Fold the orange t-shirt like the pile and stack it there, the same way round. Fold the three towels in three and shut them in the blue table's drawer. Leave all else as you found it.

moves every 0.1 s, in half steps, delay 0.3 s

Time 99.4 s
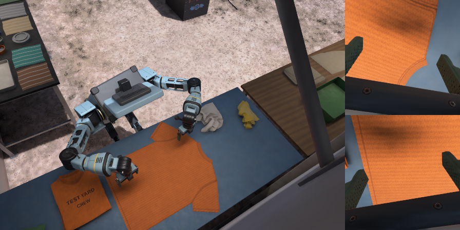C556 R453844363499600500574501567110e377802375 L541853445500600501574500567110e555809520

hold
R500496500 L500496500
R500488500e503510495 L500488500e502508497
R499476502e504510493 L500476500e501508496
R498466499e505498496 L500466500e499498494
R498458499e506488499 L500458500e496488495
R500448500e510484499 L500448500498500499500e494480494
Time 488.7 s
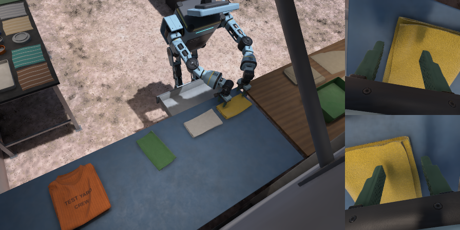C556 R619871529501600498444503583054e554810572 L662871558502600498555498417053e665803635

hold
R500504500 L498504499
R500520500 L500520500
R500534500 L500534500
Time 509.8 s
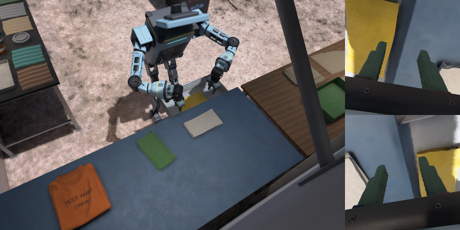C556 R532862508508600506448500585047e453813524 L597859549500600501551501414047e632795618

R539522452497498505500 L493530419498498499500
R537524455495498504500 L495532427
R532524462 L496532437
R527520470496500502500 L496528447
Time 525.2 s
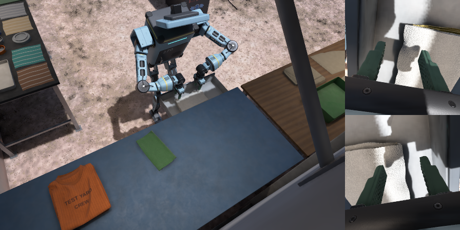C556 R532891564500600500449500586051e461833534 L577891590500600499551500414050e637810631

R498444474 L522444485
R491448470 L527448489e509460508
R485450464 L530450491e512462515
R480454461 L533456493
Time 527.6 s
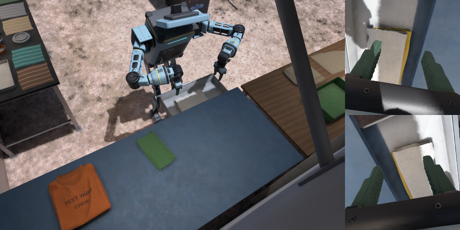C556 R524842535500600500462500592060e449802522 L610842575500600500542500409060e646783644

R532452495500526500500e534458496 L546452449498518499500
R540456500500528500500e542462499 L545456446498520499500
R544460503500528500500e542454501 L541460445498518499500
R538470504500524500500e537460503 L532472454501516498500
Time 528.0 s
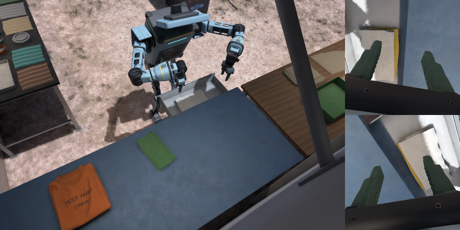C556 R530830533500600500478500597060e454791520 L621830564499600500532501405060e644778639

R529482503500518500500 L524482468501512498500
R515492503 L512492482
L504496493
R500498500
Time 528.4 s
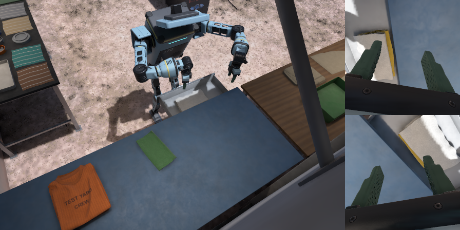C556 R538822534500600500497500600060e463782520 L629823554500600501519501402060e639775631

L499500502
hold
hold
hold
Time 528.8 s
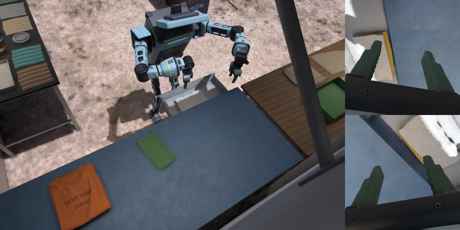C556 R540822534500600500499500600060e465781521 L630822552500600500518500402060e638775628

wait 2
R501502498500502500500
B500498500
R500500500 B500495500
B500491500
B500488500
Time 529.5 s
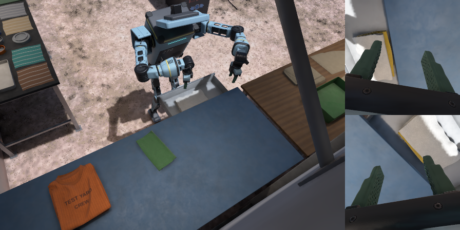C556 R540822534500600500499500600060e465781521 L630822552500600500518500402060e638775629

B501485500
B501483500
B501480500
B500478500
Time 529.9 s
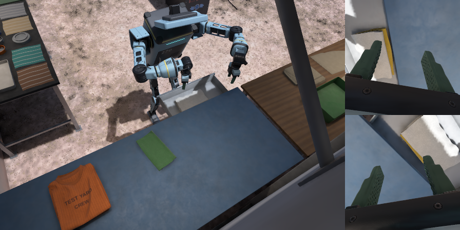C556 R535822531500600500500500600060e461781518 L626822550500600500518500402060e634775626

B500475500
B501473500
B501471500
B501469500
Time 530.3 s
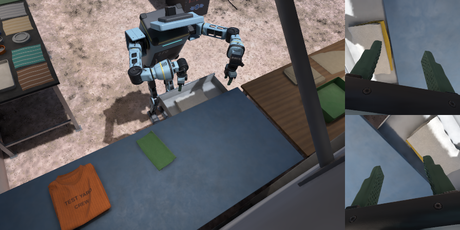C556 R527822526500600500500500600060e452781513 L618822545500600500518500402060e626775621

B501467500
B501466500
B501465500
B501463500
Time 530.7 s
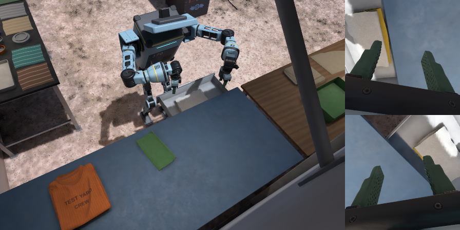C556 R518822520500600500500500600060e444781508 L608822538500600500518500402060e618775616

B501462500
B501461500
B501461500
B501461500
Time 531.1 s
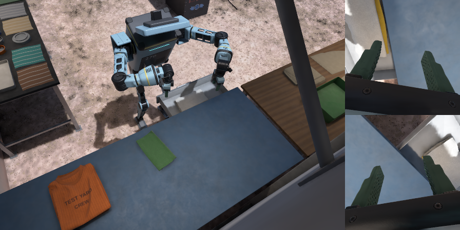C556 R504822512500600500500500600060e431781499 L595822530500600500518500402060e605775608

B501461500
B501461500
B501461500
B501461500
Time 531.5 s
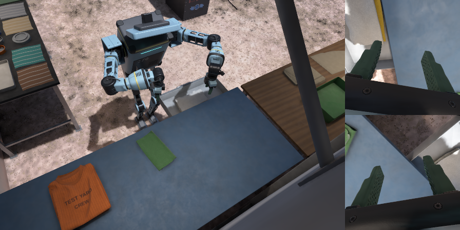C556 R490822503500600500500500600060e417781490 L580822521500600500518500402060e590775598

B502462500
B502463500
B501464500
B500466500
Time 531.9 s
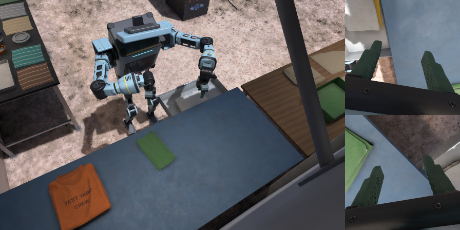C556 R475822494500600500500500600060e402781481 L565822512500600500518500402060e576775589

B501468500
B501470500
B501471500
B501473500
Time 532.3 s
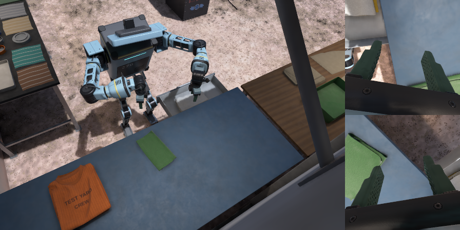C556 R462822485500600500500500600060e389781473 L552822504500600500518500402060e562775581

B501476500
B500479500
B500481500
B500483500
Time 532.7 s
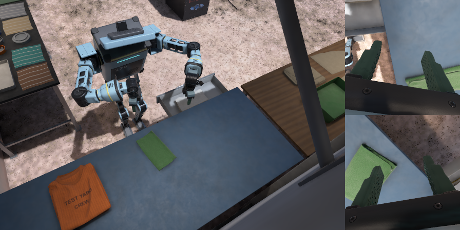C556 R452822479500600500500500600060e378781466 L542822497500600500518500402060e552775574

B501486500
B501489500
B500492500
B500495500
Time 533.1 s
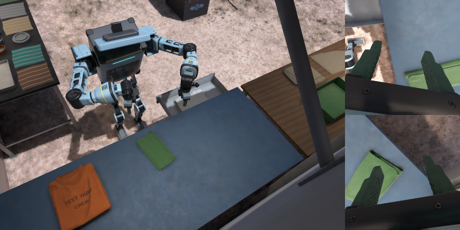C556 R445822475500600500500500600060e371781462 L535822493500600500518500402060e544775570

hold
B506498500
B518494500
B531488500
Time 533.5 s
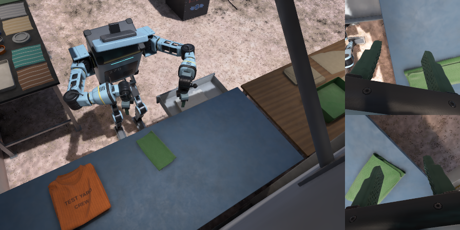C556 R442822473500600500500500600060e368781460 L533822491500600500518500402060e541775568

B543484499
B551481499
B555479500
B556479500
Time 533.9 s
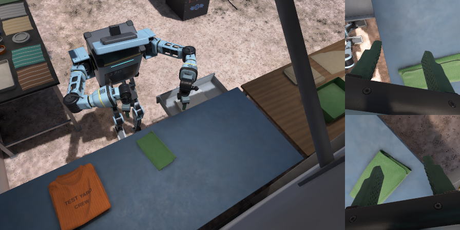C556 R444821464500600499500501600060e369781452 L535821482500600500518500402060e543775561

B553481500
B546483500
B536486500
B524491500
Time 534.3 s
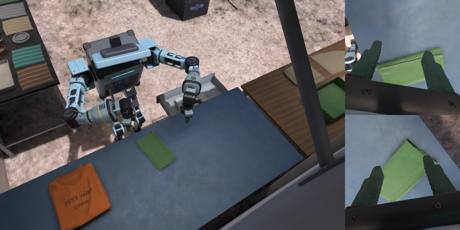C556 R448822438500600500500500600060e373781428 L539822456500600500518500402060e547775536

B511496500
hold
hold
hold
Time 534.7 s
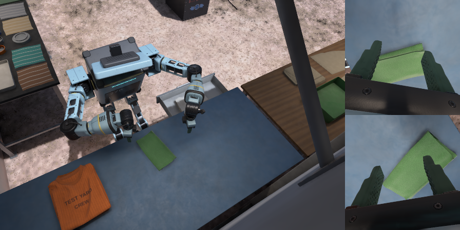C556 R451822422500600500500500600060e376781410 L542822440500600501518501402060e550775518

hold
hold
hold
hold
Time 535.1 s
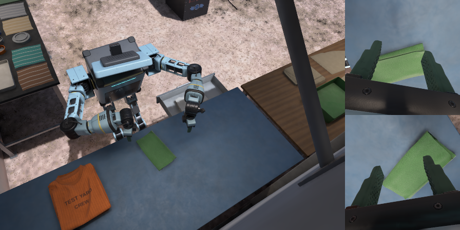C556 R451822424500600500500500600060e376781410 L541821442500600500518500402060e550775518

R508506510500506500500 L496506495500506500497
R516514520500512500500 L492514487500514500497
R525522531500518500500 L484522480500524500500
R532528538500524500500 L479528477500530500500
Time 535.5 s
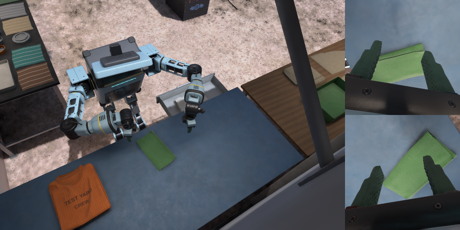C556 R451822423500600500500500600060e376781410 L541822441500600500518500402060e550775518

R535534542500526500500 L478532476500532500500
R536536543500528500500 L479536474500532500500
R536538540500528500500 L476538475500532500500
R537538539500526500500 L474540474498532499500
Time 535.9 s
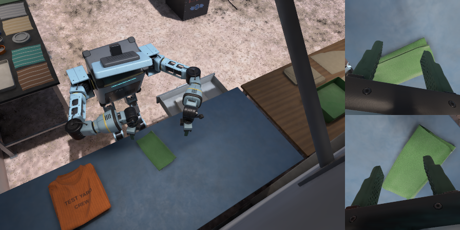C556 R457827431500600500515500599060e382783411 L538827437500600500499500400057e548777514

R535540538501526498500 L474540474498532499500
R535542538501526498500 L476542475500532500500
R536546536500526500500e541518515 L473544475500532500500e480516475
R536546536500526500500e544516517 L472546474500532500500e479516474
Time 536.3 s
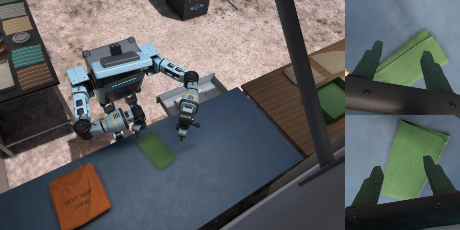C556 R465835439500600500535500594060e392787413 L533835431500600500475500403057e545781508

R540546538500526500500 L470546473500530500500e475520472
R542548537500526500500 L464550471500530500500
R545550537498526499500 L458550473498532499500
R542558535500526500500 L460556476498532499500
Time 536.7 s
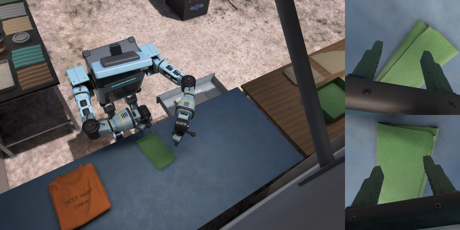C556 R472845448500600500553500585060e401792416 L527845426500600501452500412057e541785502

R532562528501524498500 L472562481500530500500
R520566518501522498500 L482566488500528500500
R510560507498516499500 L490560493500518500500
R503550502498508499500 L497548498500508500500
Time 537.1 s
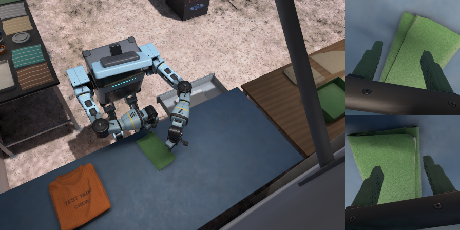C556 R482857456499600500569500572060e411798422 L518857420500600500433500426057e534791496

R500528500 L500528500
hold
hold
hold
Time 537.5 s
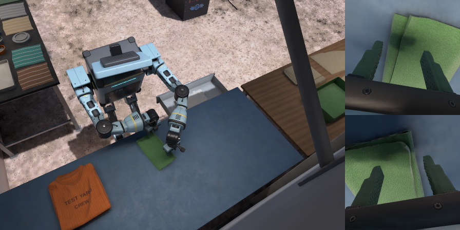C556 R483869457500600500576500565060e414806425 L517869419500600501424501435057e531799493

R498522499496498507500 L506524499493500507500e512508510
R497542498490496512500 L510542499490500512500
R498534499492498509500e521504516 L509534501492500509500
hold
R498498499500500500500
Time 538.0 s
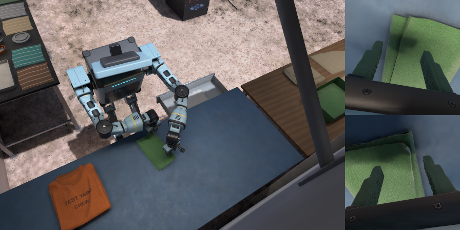C556 R483871457498600498575502566060e414807426 L517871419498600498424498435057e531800494

hold
hold
hold
hold
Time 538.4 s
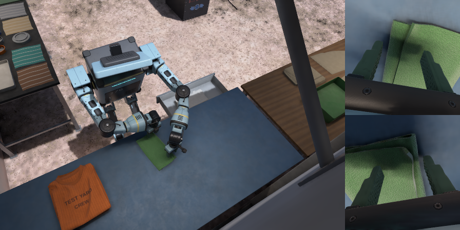C556 R483875457494600495574508566060e417807428 L518875419494600495425492435057e533802496

R500500500 L502500501
hold
hold
hold
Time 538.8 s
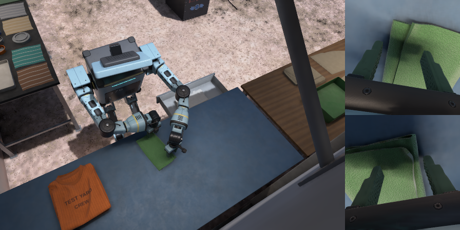C556 R483875457494600495574508566060e417807428 L518875419495600495425492435057e533802496

R500522500 L500520500
R500540500 L500538500
R500530500 L500532500
R501508498
hold
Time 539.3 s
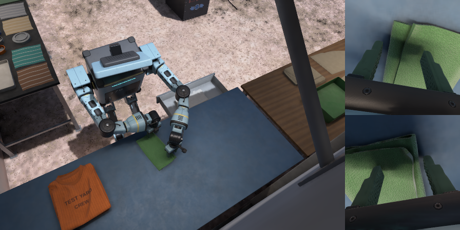C556 R483877457494600495574508566060e417808428 L518876419494600494425492435057e533803496

hold
R498502499500500500497 L499502497499500502497
R498502496499500502500 L496502495
R498502496499500502497 L496502495499500502500
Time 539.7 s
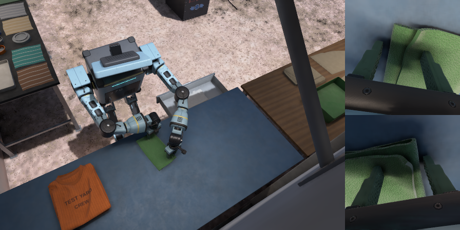C556 R483880457494600495574508566060e417810429 L518880419494600494425492435057e532805496

R496504495499500502500 L495502497499500502497
R495504497499500502497 L495502497499500502500
R493502496499500502500 L496502495499500502497
R493502496499500502497 L496502495
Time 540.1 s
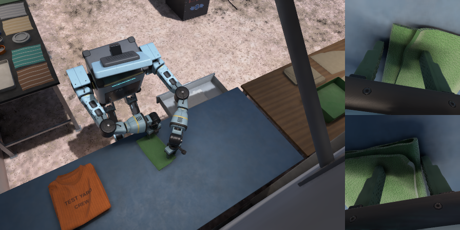C556 R483880456493600494574509566054e417810429 L517880418493600494425491435054e531806496

R494502494499500502500 L495500497499500502497
R496502495499500502497 L495500497
R496504495498500503500 L498502496499500502497
R495502497498500503497 L496502495498500503500
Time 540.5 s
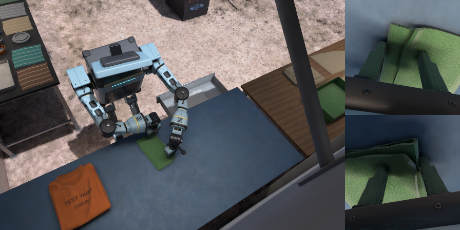C556 R482880456492599493574511566048e417810429 L517880417492599493425489435047e531806496

R493502496 L495502497498500503497
R494502494499500502497 L495502497
R494502494 L496502495499500502497
R495502497499500502497 L496500495
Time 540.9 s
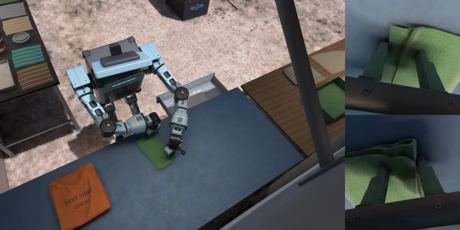C556 R481880455490599491574513566042e417810429 L516880417490599491425487435041e531806496

R495504497 L497502498499500502497
R497504498499500502497 L497502498
L500502500500500500497
R498502499500500500497
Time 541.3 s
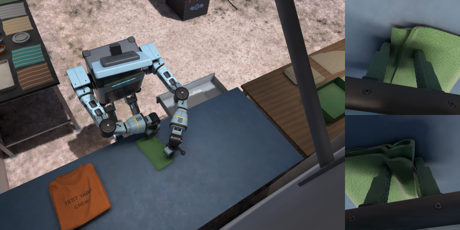C556 R480880454489599490574515566036e417809428 L515880416489599490425485435035e531807495

L501502498500500500497
R500504500500500500497
R500504500500500500490 L502502501500500500490
R500504500500500500490 L502502501500500500490
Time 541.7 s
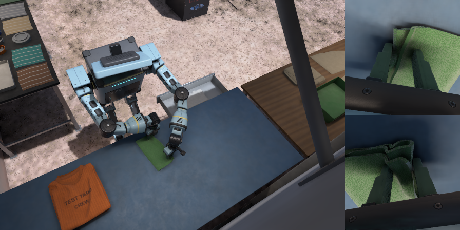C556 R479880454488599489574516566031e417809428 L514880416488599490425485435030e531807496

R500504500500500500490 L503502499500500500491
R501504503500500500490 L501502498500500500491
R501504503503498499491 L501502498500500500495
R499504502503498499492 L500504500500500500495
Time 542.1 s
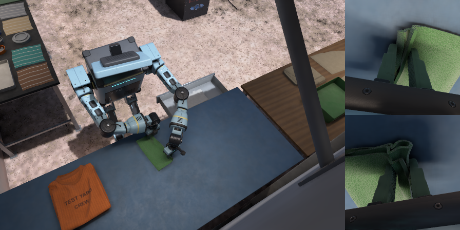C556 R479880454488599489574516565021e417809429 L514880416488599490425484435018e531807496

R499504502502500501492
R499506502500500500492
R499506502500500500492
hold
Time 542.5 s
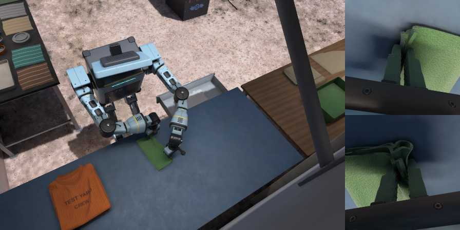C556 R480880454489599489574516566016e417809428 L514880416488599490425484435007e531807496

hold
hold
R493492496502498501500 L493490493500498500500
R488476490502496501500 L485472486
R479454481499494502500e484466477 L480452482497494501500
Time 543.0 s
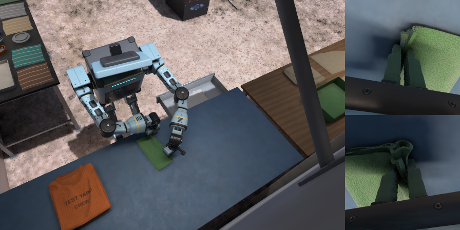C556 R480880454488599489574516565015e417809429 L514880416488599490425484435007e531807496

R473436480498494503500 L483436486496490502500
R472428481497490505500 L486428496495488504500e517462507
R476428486496486507500 L492426502496486507500e523460513
R474432488496482507500 L493432507496482507500e525466516
